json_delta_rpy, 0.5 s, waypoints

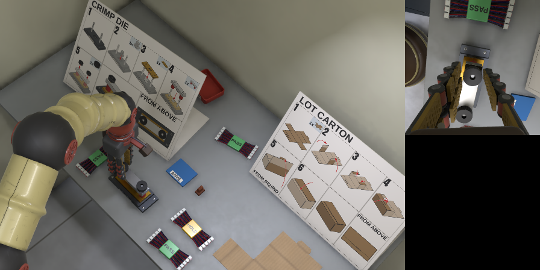R 633 -43 870, 0 0 -100, 96 -27 -1, 35. Base. Camera -167 -394 2489, 51 9 -86, 27 -96 6

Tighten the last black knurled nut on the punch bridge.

{"arm": {"position": {"x": 0.5, "y": 0.3, "z": -0.5}, "rotation": {"roll": -0.2, "pitch": -0.5, "yaw": 65.0}, "grip": 0.12}}
